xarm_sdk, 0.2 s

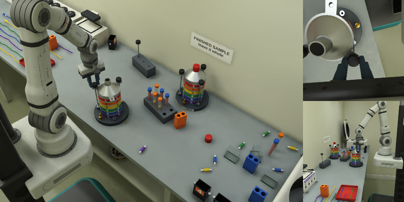R 349 139 194, 1 2 -100, -99 16 -1, 25. Base. Camera -170 -842 1203, 46 51 -72, 75 -67 0
arm.set_servo_cartesian([349.3, 138.8, 193.9, -179.6, 1.2, -99.0])
arm.set_gripper_position(193)
base.move(0.0, 0.0, 0.0)

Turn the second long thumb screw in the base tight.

arm.set_servo_cartesian([350.0, 138.3, 192.8, -179.5, 1.3, -129.0])
arm.set_gripper_position(117)
